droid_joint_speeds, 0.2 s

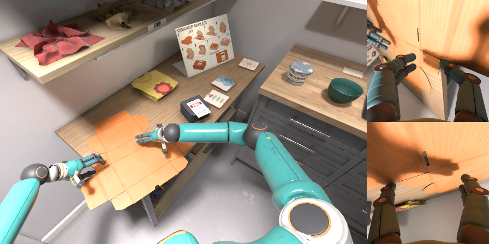R joints 69 47 -66 87 37 -53 -15, 655 -157 830, 66 11 -74, 5 98 20, 126, tips 0 -76 146, 12 74 147, -12 74 147. L joints 66 44 -51 66 99 -55 -63, 624 117 833, 23 -63 -74, -6 75 -66, 47, tips 0 33 145, 12 -32 146, -12 -32 146. Torso joints 465. Base. Camera 105 21 1582, 55 -35 -76, -52 -86 2

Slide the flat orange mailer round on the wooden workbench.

[-0.24, 0.26, 0.08, 0.61, -0.29, -0.32, 0.44, 0.00, 0.000, 0.006, 0.000, 0.000, 0.000, 0.000, 0.000, 0.000, 0.000, -0.07, 0.04, -0.03, 0.30, -0.06, 0.00, 0.08, 0.62, 0.000, 0.000, 0.000, 0.000, 0.000, 0.000, 0.000, 0.000, 0.000, 0.000, 0.000, 0.000, 0.00]
